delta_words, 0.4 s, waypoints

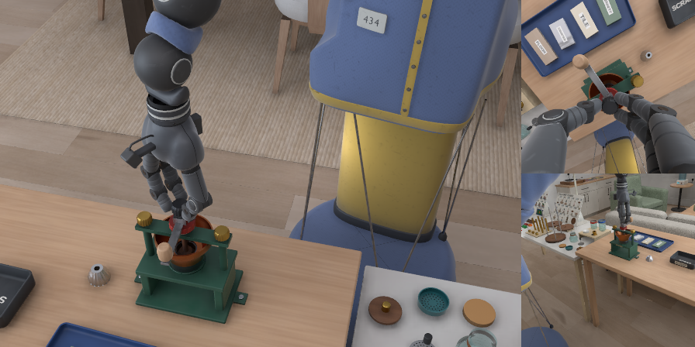R -131 701 709, 0 100 0, -67 0 75, 19, tips 0 -21 177, 15 20 178, -15 21 178. Camera 925, 0 67 74, 100 0 0

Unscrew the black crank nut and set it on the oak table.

R right 1 up 2 away 2 ccw 47 close 15t500511496i500491497m500491497
